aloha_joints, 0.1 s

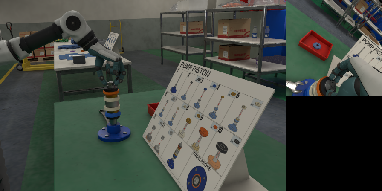R joints 34 29 76 23 -75 4, 578 -463 1001, -1 0 -100, 98 -20 -1, 23, tips 15 28 124, 23 66 125, 6 67 125, -10 40 62, -22 40 56. Torso joints 444. Base. Camera 333 -1316 1209, 38 88 -29, 91 -40 -4
[0.585, 0.507, 1.333, 0.394, -1.309, 0.070, 0.24, 0.015, 0.028, 0.124, 0.023, 0.066, 0.125, 0.006, 0.067, 0.125, -0.010, 0.040, 0.062, -0.022, 0.040, 0.056, 0.444, 0.000, 0.000, 0.000]

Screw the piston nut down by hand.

[0.666, 0.587, 1.204, 0.758, -1.339, -0.450, 0.22, 0.015, 0.029, 0.124, 0.024, 0.063, 0.125, 0.006, 0.064, 0.125, -0.010, 0.040, 0.066, -0.021, 0.039, 0.060, 0.444, 0.000, 0.000, 0.000]
